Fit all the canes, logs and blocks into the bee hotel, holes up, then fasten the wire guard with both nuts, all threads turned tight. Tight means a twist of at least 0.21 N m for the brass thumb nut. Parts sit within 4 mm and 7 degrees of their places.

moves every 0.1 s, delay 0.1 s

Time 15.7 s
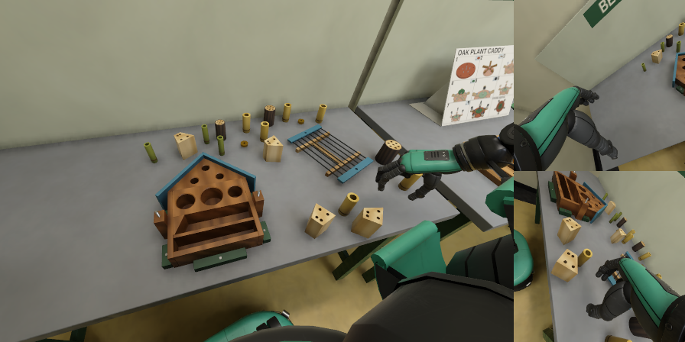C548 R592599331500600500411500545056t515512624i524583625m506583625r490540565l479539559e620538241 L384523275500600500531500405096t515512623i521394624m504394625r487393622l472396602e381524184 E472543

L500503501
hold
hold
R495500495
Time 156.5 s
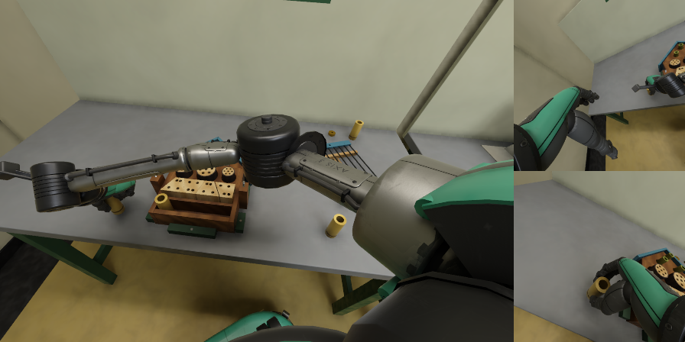C548 R413611325475597497510506599023t515528624i524566625m506566625r490543556l478542551e507552313 L384525275500600500531500405096t515512623i521394624m504394625r487393622l472396602e381525182 E472543

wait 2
R500502500
R500505500501500499500
R499506499
R499504499
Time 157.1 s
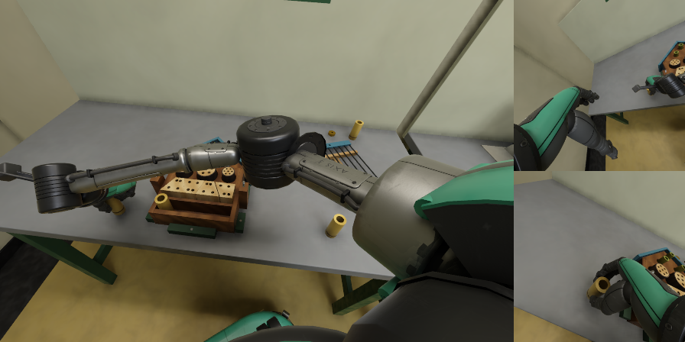C548 R413612325475597497510505599023t515528624i524566625m506566625r490543556l478542551e506553313 L384525275500600500531500405096t515512623i521394624m504394625r487393622l472396602e381525182 E472543

R500503500
hold
hold
hold
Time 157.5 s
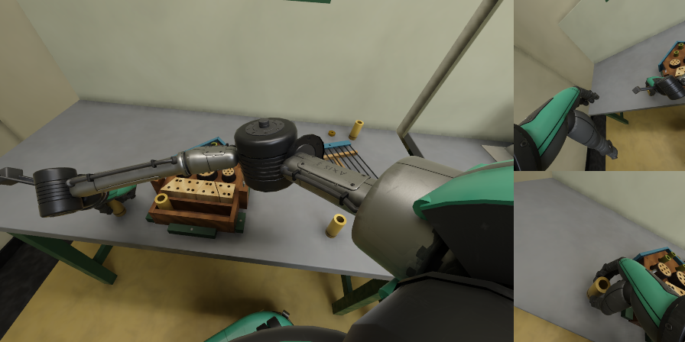C548 R413614325475597498510505599023t515528624i524566625m506566625r490543556l478542551e506553312 L384525275500600500531500405096t515512623i521394624m504394625r487393622l472396602e381525182 E472543

Rt500506499i499498500m500496499
Rt500499500i500499500m500499500
Ri500501500m500501500
Rt500499500i500502500m500502500
Rt500499500i500503500m500503500
Rt500498500i500503500m500503500
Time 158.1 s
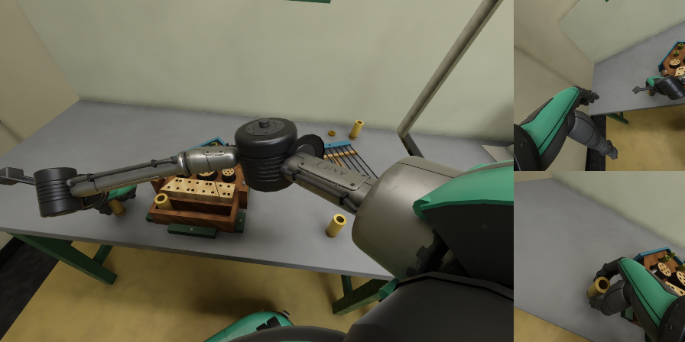C548 R413614325475597498510505599027t515526625i524568625m506568626r490543556l478542551e506553312 L384525275500600500531500405096t515512623i521394624m504394625r487393622l472396602e381525182 E472543

Rt500491500i500509500m500508500r500498503l501498502
Rt500488500i500512501m500511500r500499503l500499503
Ri500509501r500498507l501498506
Ri500504500l500499504
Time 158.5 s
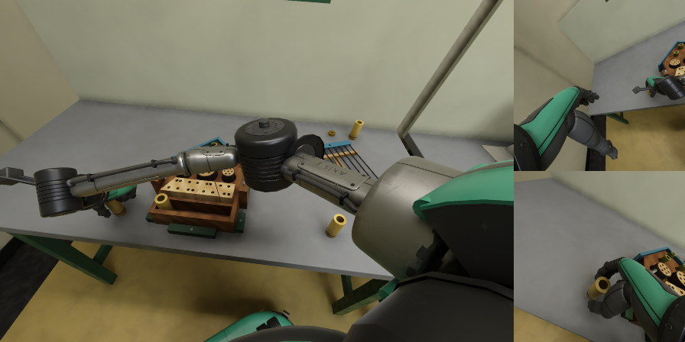C548 R413614325475597498510505599046t515516625i524578626m506577626r490542559l478541553e506553312 L384525275500600500531500405096t515512623i521394624m504394625r487393622l472396602e381525182 E472543

Rr500500504
Rm501501500r500500502l500500502
Rr500500502
Rl501500502
hold
Rr500499501
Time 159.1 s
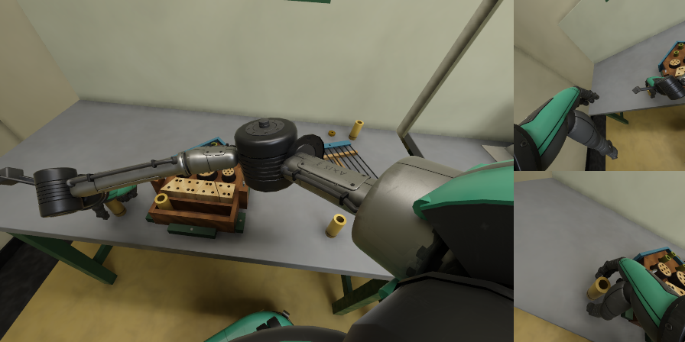C548 R413614325475597498510505599052t515513625i524580625m507580626r490541565l478540559e506553312 L384525275500600500531500405096t515512623i521394624m504394625r487393622l472396602e381525182 E472543

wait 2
R502492500
R504482500
R505466500500500496500
R505456500501500491500
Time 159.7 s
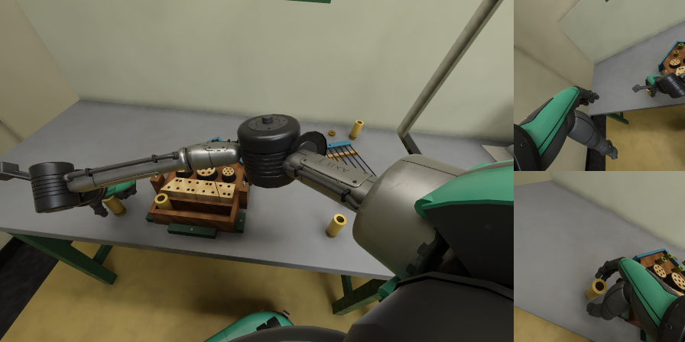C548 R414609325476597498510505599052t515513625i524580625m507580626r490540566l479540559e507552313 L384525275500600500531500405096t515512623i521394624m504394625r487393622l472396602e381525182 E472543

R502457499501500486500e483472495
R500466499501500484500
R499476499501500486500
R499483499501500491500
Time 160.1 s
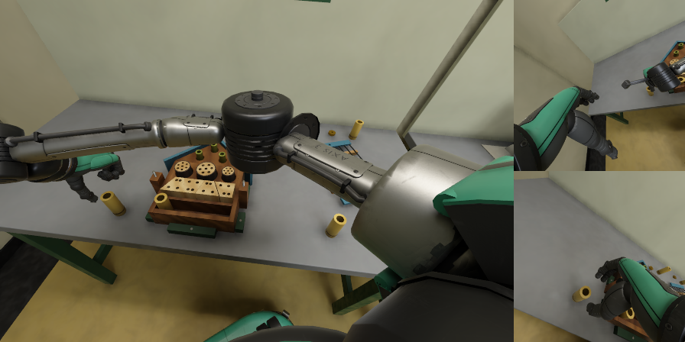C548 R415593325494600499511501599052t515513625i524580625m507580626r490540566l479540559e501543312 L384525275500600500531500405096t515512623i521394624m504394625r487393622l472396602e381525182 E472543

R500491500
hold
hold
hold
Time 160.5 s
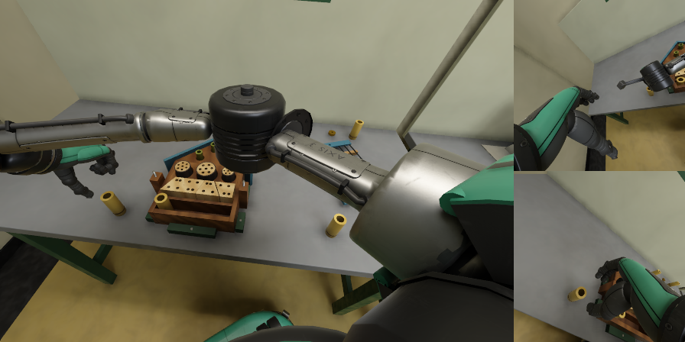C548 R415590325500600500511500599052t515513625i524580625m507580626r490540566l479540559e498540309 L384525275500600500531500405096t515512623i521394624m504394625r487393622l472396602e381525182 E472543

R508498503500498500500t500503500i500497500m500496500
R518496506500495500500i500499500m500498499
R535496513500491500500t500507499i499496500m500496499r500501498l500500499
R550497517500488500500t500500499i499500500m500499500r500501500l500499501e555499536
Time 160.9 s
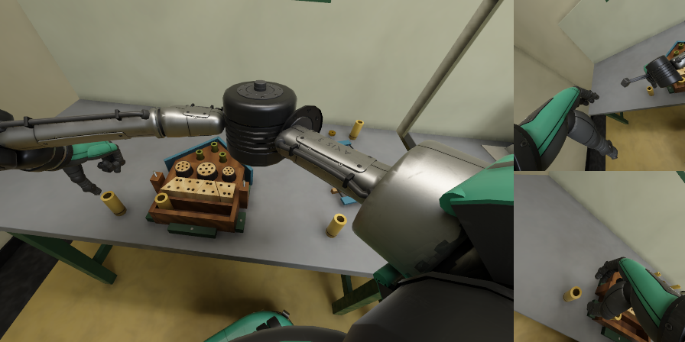C548 R420589326500600500506500600048t515515625i524578625m507578625r490540566l479540559e502540313 L384525275500600500531500405096t515512623i521394624m504394625r487393622l472396602e382525182 E472543

R562499521500485500500t500504500i500497500m500497500l501500500e571497537
R566499522500482500500t500499500i501500500m500501500r500500501l501500501e580496531
R568500523499480499500t500504500i500498500m500498500e585497522
R568499523500479499500t500499500i500499500m500501500e588496511
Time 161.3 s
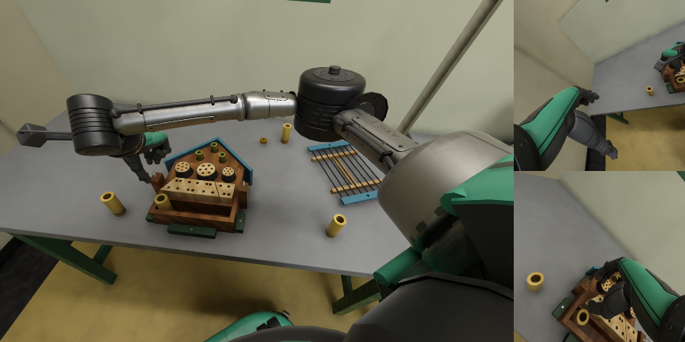C548 R444589335499600501484499599043t515518624i524576625m507576625r490541566l479539559e528539327 L384525275500600500531500405096t515512623i521394624m504394625r487393622l472396602e381525182 E472543

R567499523500478499500i500499500e590496500
R567500522500478499500i500501500e589495489
R569500520500477499500i500501500e588493478
R569500517500476500500m500499500e584491467
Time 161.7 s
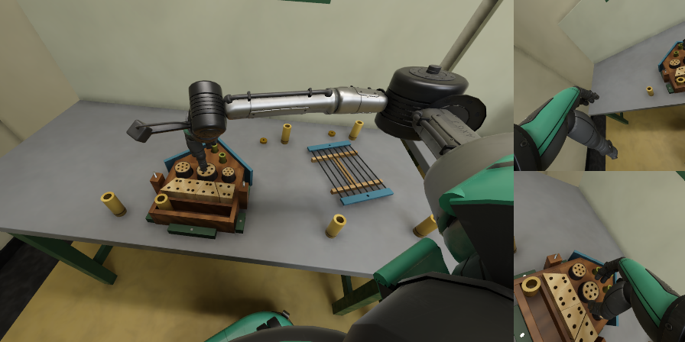C548 R471589344500600500454500589043t515518624i524576625m507577625r490541566l479539560e564538328 L384525275500600500531500405096t515512623i521394624m504394625r487393622l472396602e381525182 E472543

R570500514500476500500
R571499511500476500500
R571500507500475499500
R571500504500474499500
